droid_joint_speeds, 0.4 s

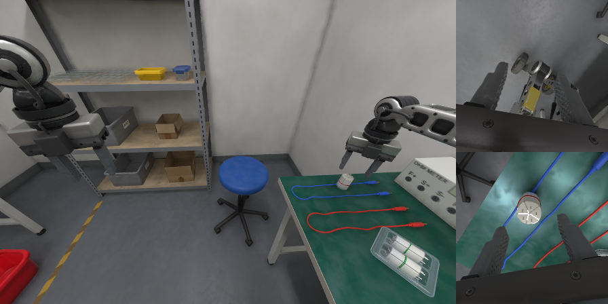R joints 92 47 -94 63 -88 88 -136, 549 -368 96, 0 0 -100, -47 -88 0, 61. L joints 121 79 -101 121 -74 104 -111, 332 332 211, -1 0 -100, 43 -91 0, 57. Torso joints 358. Base. Head 7 37. Camera 126 10 446, 80 10 -60, 12 -99 0

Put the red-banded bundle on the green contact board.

[-0.19, -0.08, -0.02, -0.15, -0.03, -0.19, -0.07, 0.45, 0.00, 0.00, 0.00, 0.00, 0.00, 0.00, 0.00, 0.48, 0.000, 0.000, 0.000, 0.000, 0.00, 0.00]
